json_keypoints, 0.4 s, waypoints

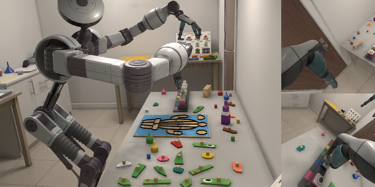R 644 128 126, 1 -1 -100, -20 98 -1, 4, tips 21 41 153, 24 75 155, 9 54 80. L 698 636 355, 0 0 -100, -96 30 0, 119, tips 22 14 152, 30 -130 154, 6 -130 154. Base. Camera 766 -1417 557, -21 93 -29, 98 20 -8
{"right": {"points": [643.4, 128.5, 245.8, 646.6, 116.3, 125.9, 641.9, 139.4, 125.8], "thumb": [20.8, 40.6, 152.9], "index": [23.8, 74.7, 154.9], "middle": [8.8, 54.5, 80.4]}, "left": {"points": [698.1, 635.7, 475.3, 632.1, 656.3, 355.1, 764.9, 615.2, 355.6], "thumb": [21.5, 13.6, 151.9], "index": [29.9, -129.6, 153.6], "middle": [5.8, -130.2, 154.5]}, "base": [0.0, 0.0, 0.000]}

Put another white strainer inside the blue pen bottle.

{"right": {"points": [672.2, 129.5, 248.6, 672.6, 118.8, 128.7, 673.3, 138.8, 128.6], "thumb": [23.3, 52.6, 149.8], "index": [25.7, 63.1, 151.3], "middle": [8.8, 55.8, 78.1]}, "left": {"points": [698.0, 635.9, 475.4, 632.0, 656.5, 355.2, 764.8, 615.5, 355.6]}, "base": [-0.1, -0.1, 0.000]}
